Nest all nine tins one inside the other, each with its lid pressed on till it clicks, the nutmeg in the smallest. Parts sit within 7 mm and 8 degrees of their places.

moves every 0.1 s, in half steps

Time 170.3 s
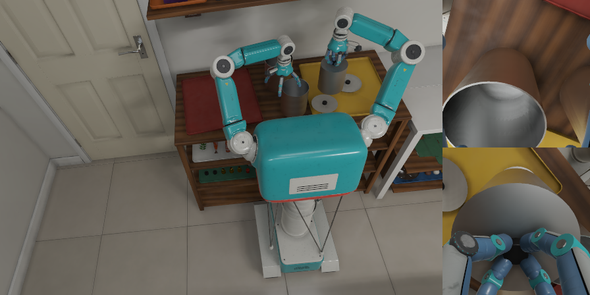C553 R600743541500600499400500495014t500486621i514500622m500514622r486500622e660718513 L541768538500600500404500527126t500579619i579500619m500421619r421500619e475717511

R417446488t501529476i461499461m503460460r536499469e418462505 L389496490e402508466
R406468489t501529477i461499461m503460460r536499469e415474511 L389498490e407512462
R400484490t501529477m503460460r536499470e412482510 L389498490e412516458
R401492487502500499500t501529476i461499461m503460460r536499469e413486508 L390496488e416520453
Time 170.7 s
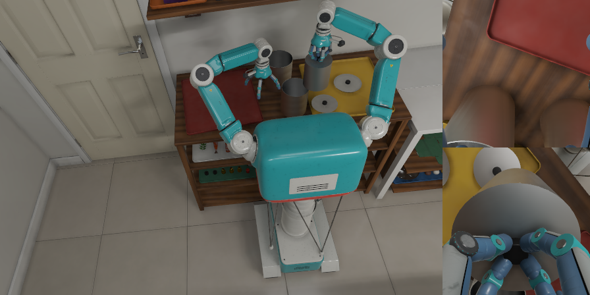C553 R580736540500600499400500495014t500486621i514500622m500514622r486500622e641711515 L517768537500600500404500527126t500579619i579500619m500421619r421500619e454720503

R410494487t501529476i461499461m503460460r536499470e418492503 L391496489e421522449
R422494490t501529476i461499461m503460460r536499470e429496500 L391494489e428524446
R441494492t501529476i461499461m503460460r536499470e445498497 L391496489e433528443
R462494494t501529476i461499461m503460460r536499470e463498497 L396496489e440526444
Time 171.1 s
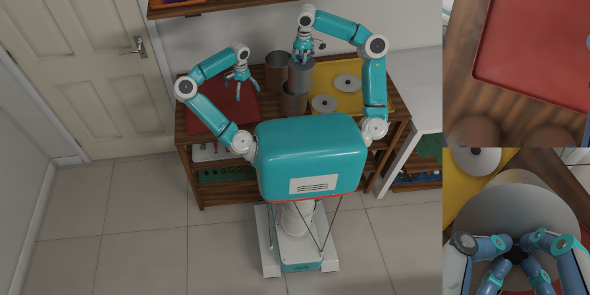C553 R563736539500600500400500495014t500486621i514500622m500514622r486500622e625710516 L493768535500600500404500527126t500579619i579500619m500421619r421500619e437725491

R484494494t501529476i461499461m503460460r536499470e484500499 L413496490
R498492496t501529476i461499461m503460460r536499470e497500499 L438496491
Rt501529476i461499461m503460460r536499470e501498497 L470496497
Rt501529477i461499461m503460460r536499470 L490496498
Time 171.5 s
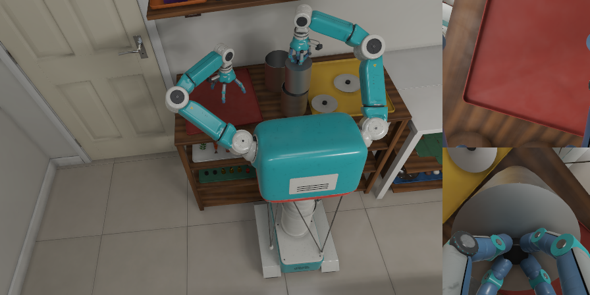C553 R561736538500600500400500495014t500486621i514500622m500514622r486500622e623710516 L479768534500600500404500527126t500579619i579500619m500421619r421500619e430729483

Rt501529477i461499461m503460460r536499470
Rt501529476i461499461m503460460r536499470 L501498497
Rt501529477i461499461m503460460r536499471
Rt501529477i461499461m503460460r536499471
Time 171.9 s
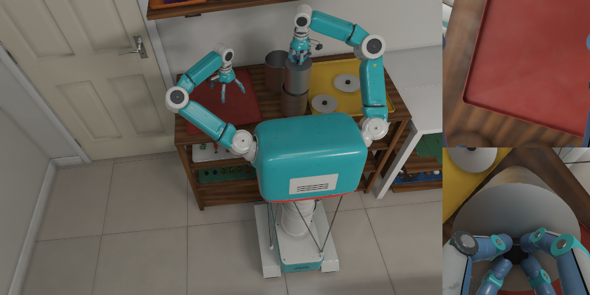C553 R561736538500600500400500495014t500486621i514500622m500514622r486500622e623710516 L479768534500600500404500527126t500579619i579500619m500421619r421500619e430729483

Rt501529477i461499461m503460460r536499471
Rt501529477i461499461m503460460r536499471
Rt501529477i461499461m503460460r536499471
R499496498t501529477i461499461m503460460r536499471
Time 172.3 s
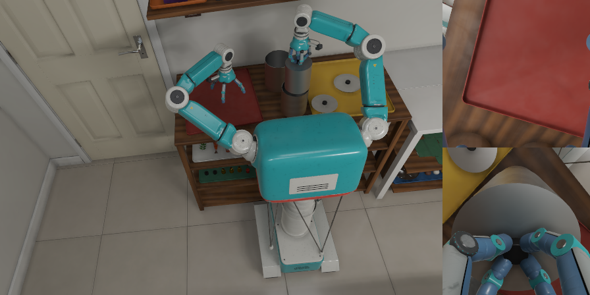C553 R561736538500600500400500495014t500486621i514500622m500514622r486500622e624710516 L479768534500600500404500527126t500579619i579500619m500421619r421500619e430729483

R497516499503500501500t501529477i461499461m503460460r536499471
R495540498504500505500t501529476m503460459r536499470
R497560499504500505500t501529477i461499461m503460460r536499471
R502572499t501529477i461499461m503460460r536499471e526520519
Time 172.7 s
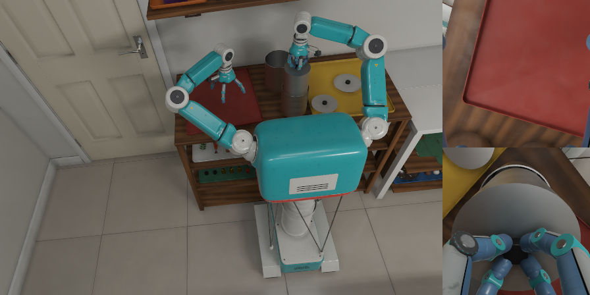C553 R560745539498600502400499495014t500486621i514500622m500514622r486500622e627713519 L479768534500600500404500527126t500579619i579500619m500421619r421500619e430729483

R502578499t501529476i461499461m503460460r536499471e522522518
R502576499t501529476i460499460m503460459r536499470e518526520
R502576499t501529477i460499461m504460460r536499471e514526520
R504574498t501529477i460499461m504460460r536499471e514526520
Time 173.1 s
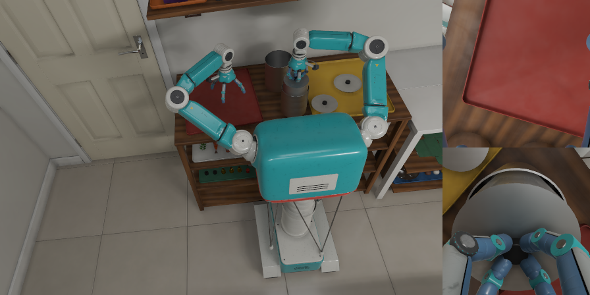C553 R560764539498600503400499495014t500486621i514500622m500514622r486500622e631718523 L479768534500600500404500527126t500579619i579500619m500421619r421500619e430729483

R504566498t501529477i461499461m504460460r536499471e510524517
R502552499t501529476i461499460m504460459r536499471e506520513
R501534497t501529476i461499460m504460459r536499471e502514510
R501518497t501529476i461499460m504460459r536499471e501508506
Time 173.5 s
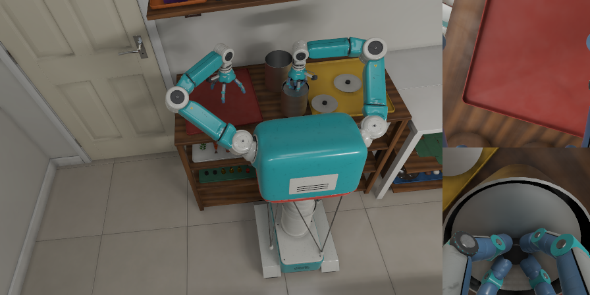C553 R561777540499600503400499495014t500486621i513500621m500514622r485500622e633723526 L479768534500600500404500527126t500579619i579500619m500421619r421500619e430729483

R500504496t501529477i461499461m504460460r536499471e501502502
Rt501529477i461499462m504460460r536499471e498502501
Rt501529477i461499462m504460460r536499471
Rt501529477i461499462m504460460r536499471
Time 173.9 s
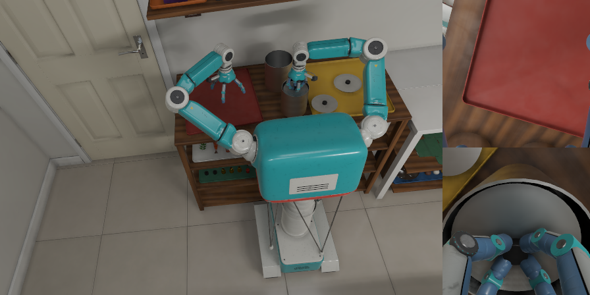C553 R561778540498600503400498495015t500486621i513500621m500514622r485500622e633723526 L479768534500600500404500527126t500579619i579500619m500421619r421500619e430729483

R500506496t501524482i466499471m502465469r530499478
R500504496t500510495i485500492m502484491r513499494
R499500498t500499500i500500501m500500501r499500500
Rt500498500i502500500m500502500r498500500
Rt500497500i502500500m500503500r497500500
R501502497t500497499i503500499m500504499r497500499
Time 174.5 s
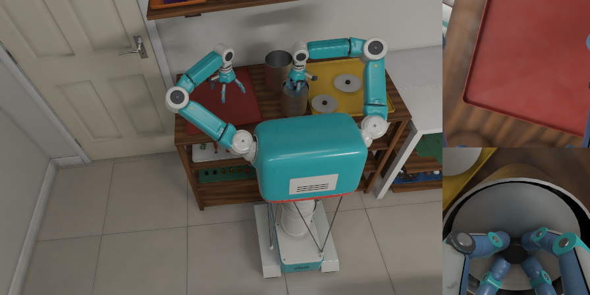C553 R561777540498600503400498495019t500483622i516500622m500515623r483500623e633723526 L479768534500600500404500527126t500579619i579500619m500421619r421500619e430729483

R501500497t500490500i511500500m500512500r489500500
R501486497t500488501i514500501m500514500r487500500
R501470497t500489502i515500502m500514501r491500501
R499462498t500497501i506500501m500506501r497500500
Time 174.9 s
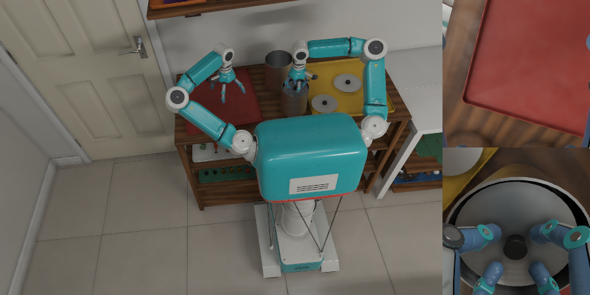C553 R561776540498600503400498495039t500473622i525500622m500526622r474500623e633722526 L479768534500600500404500527126t500579619i579500619m500421619r421500619e430729483

R499466498i501500501m500500501
R501478497t500502500i498500500r501500500
hold
hold
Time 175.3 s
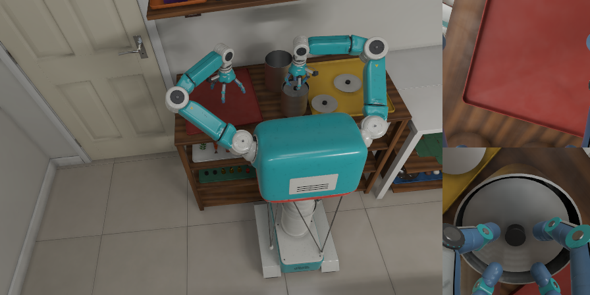C553 R561770540498600503400499495042t500472623i528500623m500528623r473500623e632721525 L479768534500600500404500527126t500579619i579500619m500421619r421500619e430729483

Ri499500500
R502498499
R525498501
R555498503e550500494
R580496506497500499500e574500487
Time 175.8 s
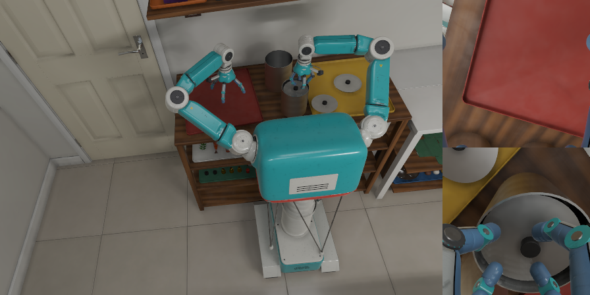C553 R569770540498600502400499495042t500472623i527500623m500528623r473500623e638721524 L479768534500600500404500527126t500579619i579500619m500421619r421500619e430729483

R594496507
R601504508
R599512509499500498500
R585534506
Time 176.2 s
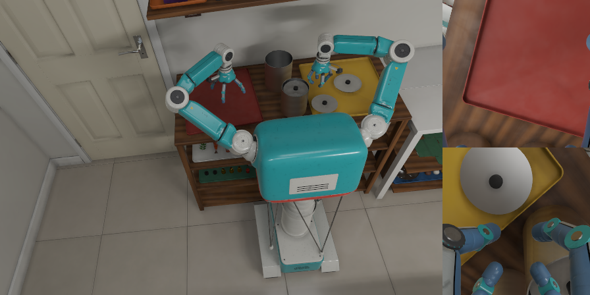C553 R590773542499600501400499495042t500472623i527500623m500528623r473500623e657724520 L479768534500600500404500527126t500579619i579500619m500421619r421500619e430729483

R571560504499500498500e562530486
R553580504e548534493
R538588502497500499500e533534500
R522580501
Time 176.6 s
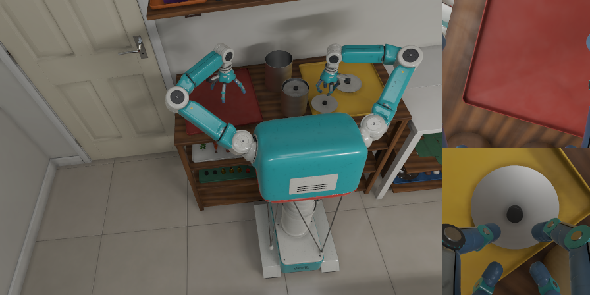C553 R601791542500600500400500495042t500472623i527500623m500528623r473500623e668731518 L479768534500600500404500527126t500579619i579500619m500421619r421500619e430729483

R508560498
R501532497
R499510498
hold
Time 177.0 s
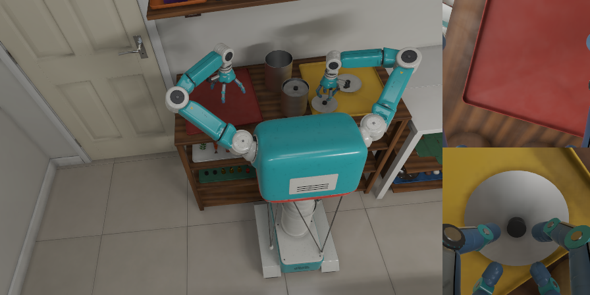C553 R601797542500600500400500495042t500472623i527500623m500528623r473500623e669735520 L479768534500600500404500527126t500579619i579500619m500421619r421500619e430729483

hold
R501526497504500503500
R501552497504500505500
R501556497
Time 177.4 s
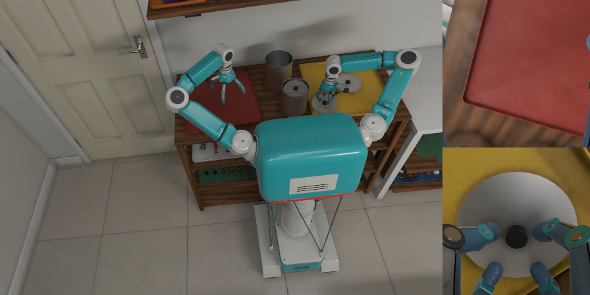C553 R601805542498600501400498495042t500472623i527500623m500528623r473500623e670738521 L479768534500600500404500527126t500579619i579500619m500421619r421500619e430729483

R499542498
R501522497
R501506497
hold
hold
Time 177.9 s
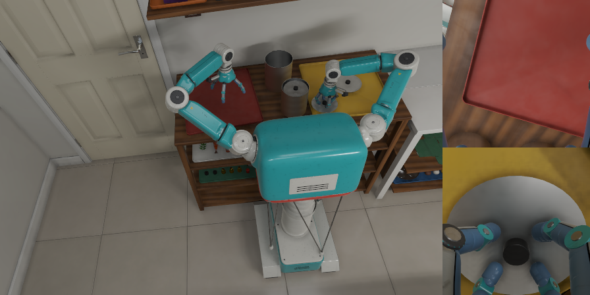C553 R601810542498600501400498495042t500472623i527500623m500528623r473500623e670741522 L479768534500600500404500527126t500579619i579500619m500421619r421500619e430729483

Rt500508500i492500500m500492500r507500500
R499496498t500512500i488500500m500488500r511500500
Rt500512500i488500500m500488500r511500500
R500496500t500504499i495500498m500494498r505500499
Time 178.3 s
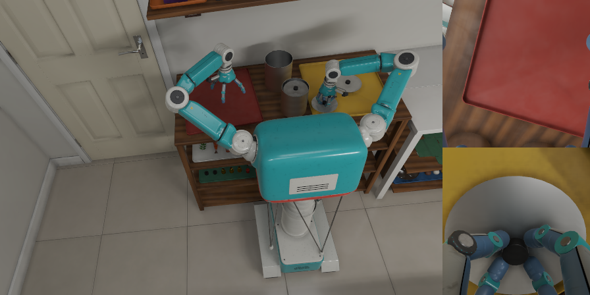C553 R601810542498600501400498495021t500483623i517500623m500518624r481500623e670741522 L479768534500600500404500527126t500579619i579500619m500421619r421500619e430729483

Rt500513493i481500490m500480489r519500490
Rt500521486i471500479m500469478r531500479
Rt500522486i471500479m500469478r531500478
Ri473500481
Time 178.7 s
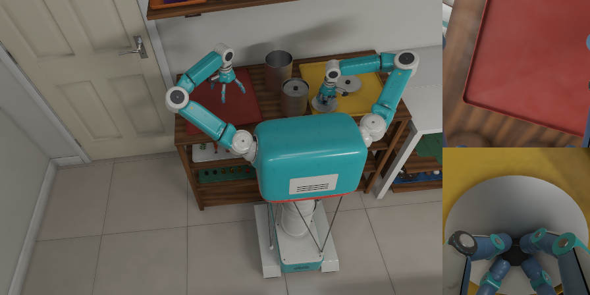C553 R601809542498600501400498495017t500485622i514500621m500515621r483500622e670741522 L479768534500600500404500527126t500579619i579500619m500421619r421500619e430729483

Rm500471480
R501494497t500520487
R501482497
R499466498
R499436498e501470484
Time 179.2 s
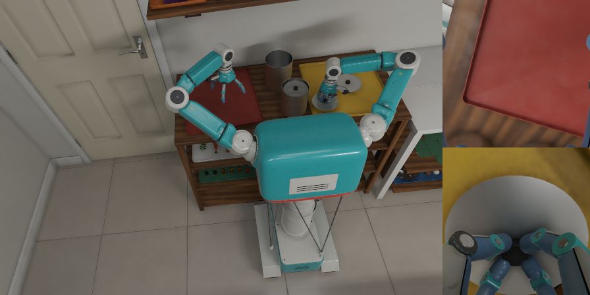C553 R601806542498600502400498495017t500485621i514500621m500515622r483500622e670739521 L479768534500600500404500527126t500579619i579500619m500421619r421500619e430729483

R500410500t500522485i472500479m500469477r532500476e501458478
R497394499t500524483i468500475m500466473r535500472
R495392498t500527480i466500470m500463468r538500467
R490392498t500528479i465500468m500462466r539500465
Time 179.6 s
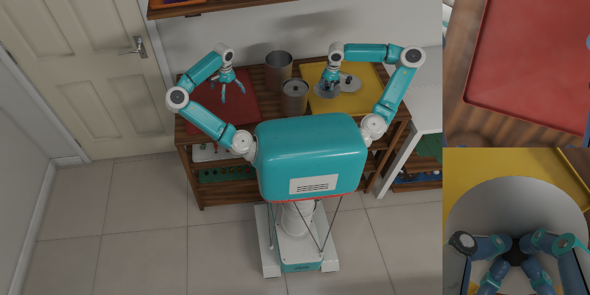C553 R600782542498600502400498495016t500486621i513500620m500515621r484500622e669731517 L479768534500600500404500527126t500579619i579500619m500421619r421500619e430729483

R480396496499500498500
R453416494e449460504
R424444494e428462516
R405472492e414472525
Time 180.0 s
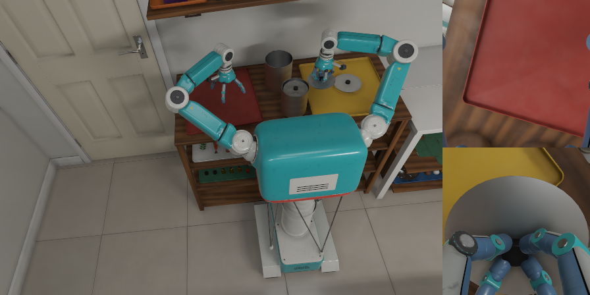C553 R588767542499600501400499495016t500486621i513500620m500515621r484500622e659723518 L479768534500600500404500527126t500579619i579500619m500421619r421500619e430729483

R397490489e406482526
R393498489e403488524
R396500491500500500500e404492517
R419506492
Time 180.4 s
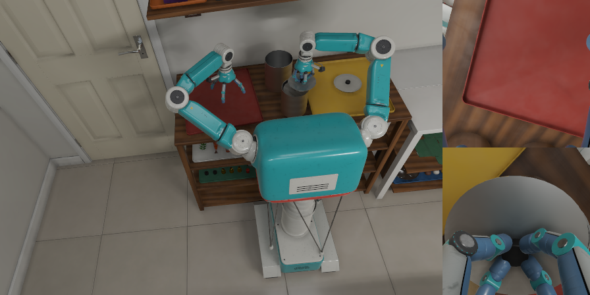C553 R568767540499600501400499495016t500486621i513500620m500515621r484500622e638719523 L479768534500600500404500527126t500579619i579500619m500421619r421500619e430729483

R444512493
R471508496
hold
R499496498
hold
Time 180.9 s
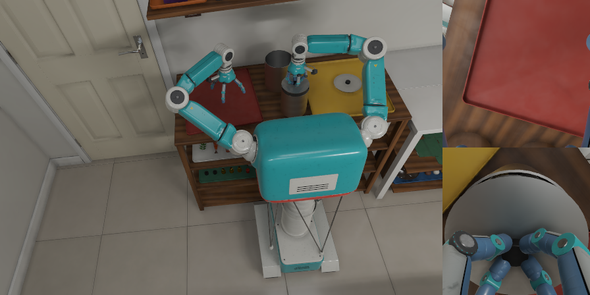C553 R560769540499600501400499495016t500486621i513500620m500515621r484500622e631720524 L479768534500600500404500527126t500579619i579500619m500421619r421500619e430729483

R501498497 L504496503t500505497i505500497m500494497r495500497
R502510495504500500500 L524492518502498499500t500509494i509500494m500491494r492500494
R504520494510500502500 L548486537504496498500i508500495m500492495
R505522496507500501500i465499470m499462467r539499464 L568480554505494496500
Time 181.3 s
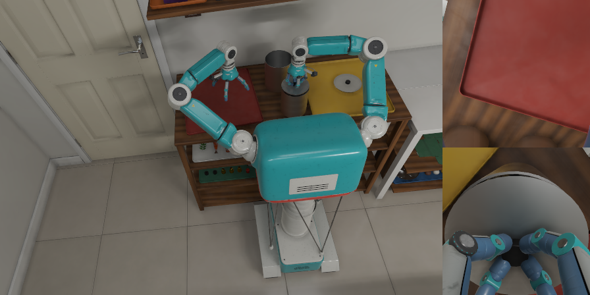C553 R560771539499600503400499495016t500486621i513500620m500515621r484500622e632720524 L482767537500600501404500526126t500585616i584500616m500416616r416500616e433727488

R501518497 L579478564506494495500e559478560
R499516498497500499500 L583478567508494494500e568476559
R499514498495500498500 L583478567508494494500
R499522498492500497500i465499470m499463467r539499464 L581480568508494494500
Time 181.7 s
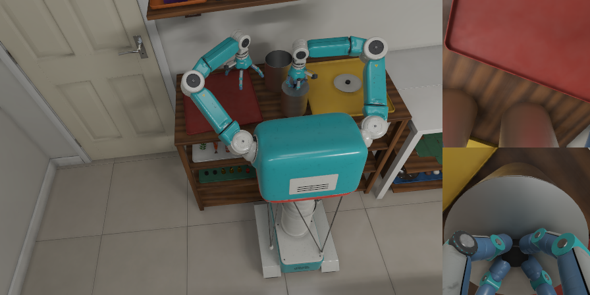C553 R561774539499600504400499495016t500486621i513500620m500515621r484500621e632721525 L502762553505600506402503521126t500588613i587500614m500413614r413500613e448723501

R500528500492500497500i465500467m500462465r539500465 L582484570509494496500
R499532498 L583486569509494496500
R499528498 L584490571506494495500e589498544
R499516498 L582492572506494495500
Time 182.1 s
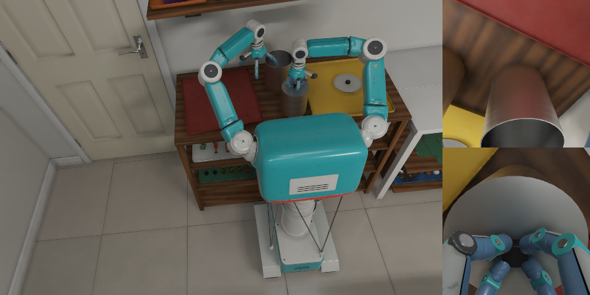C553 R561774539499600502400499495016t500486621i513500620m500515621r484500621e632722526 L520760568508599511402506517126t500588613i587500614m500413614r413500613e467723512

R499502498 L582492572508494494500
R499492498 L582494570508492494500
R499482498 L581492568508492494500
R504468498 L570490555507494497500
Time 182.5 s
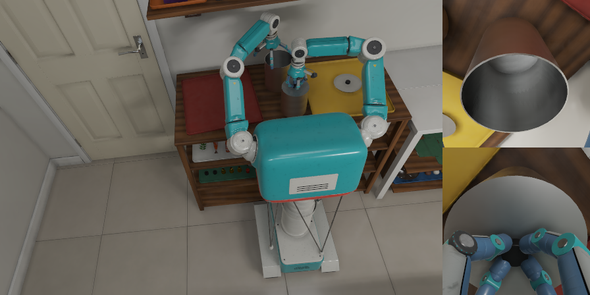C553 R561774539500600500400500495016t500486621i513500620m500515621r484500621e631722526 L539759583511598516401509512126t500588613i587500614m500413614r413500613e490727520

R514458496e511482486 L553492541505496497500
R542460491e539482484 L528492522505498497500
R570470489e567490484 L510496506
R592474488e588498481 L500496500
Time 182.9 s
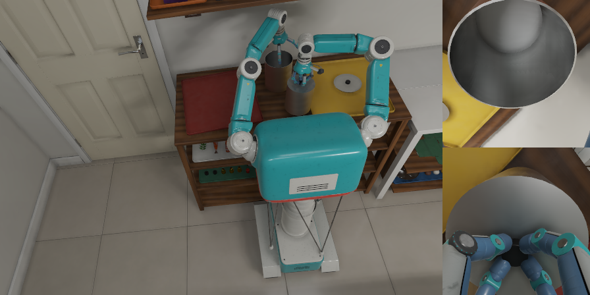C553 R569768538500600500400500495016t500486621i513500620m500515621r484500621e639719523 L546758589512597519401510511126t500588613i587500614m500413614r413500613e505731521

R604478486e598502474
R608482485e601506466
R606484485e597512461
R600486486e587516459
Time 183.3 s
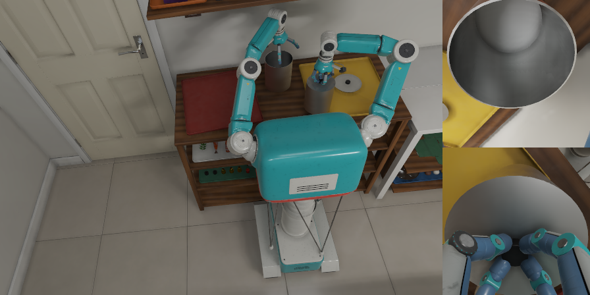C553 R589766536499600501400499495016t500486621i513500620m500515621r484500621e661721516 L546758589512597519401510511126t500588613i587500614m500413614r413500613e505731521

R589486487499500498500e573514459
R567486488e554512465
R545488492e537510476
R522490496e518504487
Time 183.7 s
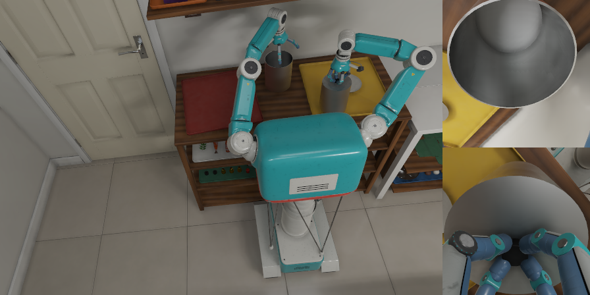C553 R608765533500600500400500495016t500486621i513500620m500515621r484500622e674724508 L546758589512597519401511511126t500588613i587500614m500413614r413500613e505731521

hold
hold
hold
hold
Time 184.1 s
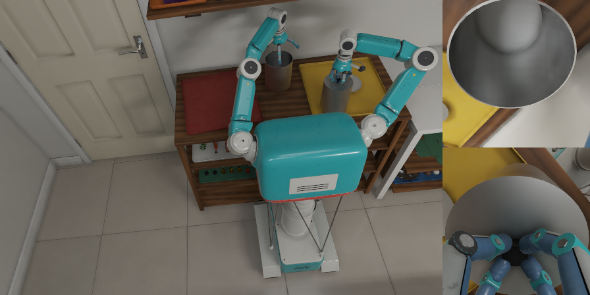C553 R608765533500600500400500495016t500486621i513500620m500515621r484500622e674724507 L546758589512597519401511511126t500588613i587500614m500413614r413500613e505731521

hold
hold
hold
hold
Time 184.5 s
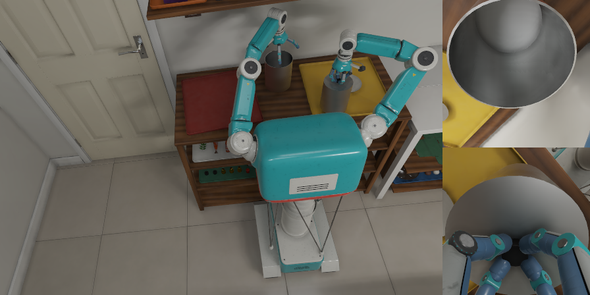C553 R608765533500600500400500495016t500486621i513500620m500515621r484500622e674724507 L546758589512597519401511511126t500588613i587500614m500413614r413500613e505731521

L496518495495500503500
L493540494489500505500
L495558494491500504500
L497564495494500501500e465514510
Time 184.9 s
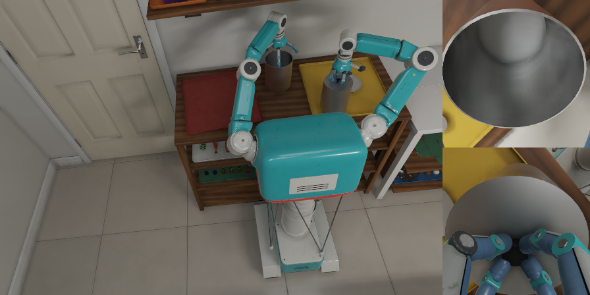C553 R608765533500600500400500495016t500486621i513500620m500515621r484500622e674724508 L545767589510599514401508510126t500588613i587500614m500413614r413500613e503734523

L496552495
L498534496500500500500
L501516497
hold
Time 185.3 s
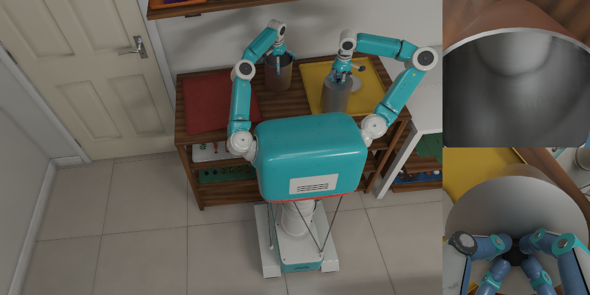C553 R608765533500600500400500495016t500486621i513500620m500515621r484500622e674724508 L545776589510599513401509510126t500588613i587500614m500413614r413500613e498736524

hold
hold
hold
hold
